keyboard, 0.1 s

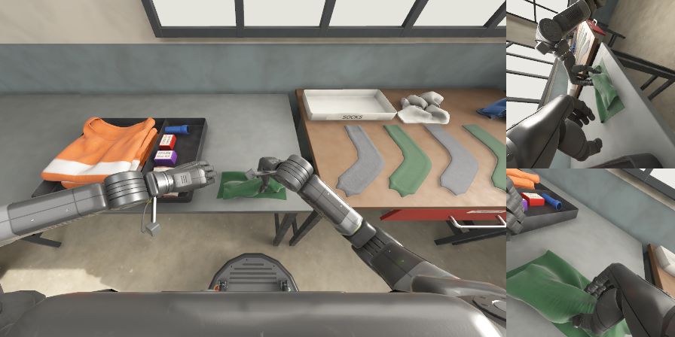R 31 531 326, -19 98 -2, -17 -2 99, 35, tips 20 6 125, 22 57 128, 3 54 129, -12 54 121, -27 49 109. L -167 481 292, 0 81 58, -98 12 -17, 35, tips 15 -22 124, 21 -72 125, 4 -72 125, -12 -72 122, -28 -74 109. Base. Head 0 52. Camera 561, 0 82 58, 100 0 0

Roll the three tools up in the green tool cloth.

R> a1 w1 x15 L> x1
